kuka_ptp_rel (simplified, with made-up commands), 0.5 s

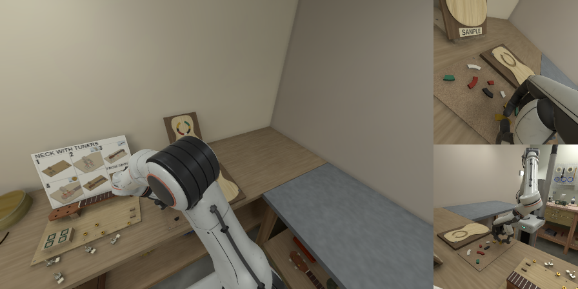R joints -31 24 108 -58 84 107, 521 133 32, -5 0 -100, 12 -99 -1, 0, tips 24 51 155, 26 80 157, 9 64 89, -15 61 79, -31 60 72. Torso joints 522. Base. Camera 21 121 725, 74 -35 -58, -43 -90 0

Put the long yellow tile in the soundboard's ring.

PTP_REL {A1 15.29, A2 -11.08, A3 10.78, A4 5.71, A5 -34.96, A6 -34.98}
